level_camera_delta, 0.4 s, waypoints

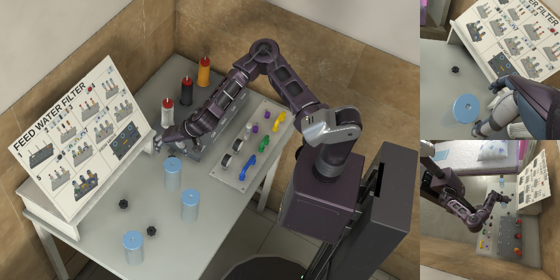R -34 1314 927, 0 100 0, -98 0 19, 74, tips 13 -4 104, 20 83 105, 5 83 105, -8 34 56, -18 33 50. Base. Camera 1475, 5 80 60, 100 -7 0

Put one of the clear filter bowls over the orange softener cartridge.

R503508478500500500501t500499499i500500500m500500500r500500500l500500500 B500500500
